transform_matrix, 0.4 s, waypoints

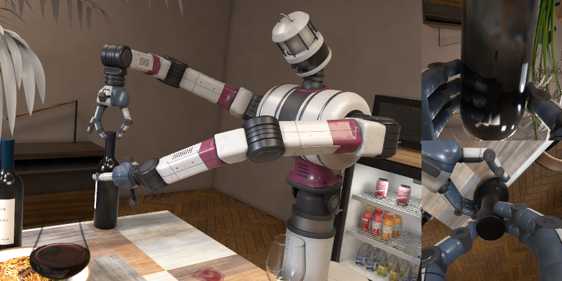R 627 -333 299, 0 0 -100, 73 -68 0, 24, tips 0 -22 145, 23 12 146, 0 20 146, -23 78 145. L 628 -326 167, 12 -96 -25, 99 13 0, 65, tips 0 44 145, 23 -39 146, 0 -39 146, -23 -37 146. Camera 1202 914 540, -60 -78 -17, -80 59 10
right matrix: 0.679 0.734 0.004 0.627 0.734 -0.679 0.000 -0.333 0.003 0.003 -1.000 0.299; gripper: 0.024; thumb: 0.000 -0.022 0.145; index: 0.023 0.012 0.146; middle: 0.000 0.020 0.146; ring: -0.023 0.078 0.145
left matrix: -0.034 0.992 0.122 0.628 0.248 0.126 -0.960 -0.326 -0.968 -0.002 -0.250 0.167; gripper: 0.065; thumb: 0.000 0.044 0.145; index: 0.023 -0.039 0.146; middle: 0.000 -0.039 0.146; ring: -0.023 -0.037 0.146

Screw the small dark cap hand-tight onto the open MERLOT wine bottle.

right matrix: 1.000 -0.031 0.001 0.624 -0.031 -1.000 0.001 -0.329 0.001 -0.001 -1.000 0.299; gripper: 0.010; thumb: 0.000 0.002 0.135; index: 0.023 -0.005 0.138; middle: 0.000 -0.001 0.138
left matrix: -0.034 0.992 0.123 0.629 0.248 0.127 -0.960 -0.326 -0.968 -0.002 -0.250 0.167; gripper: 0.050; thumb: 0.000 0.017 0.139; index: 0.023 -0.024 0.144; middle: 0.000 -0.022 0.144; ring: -0.023 -0.022 0.144
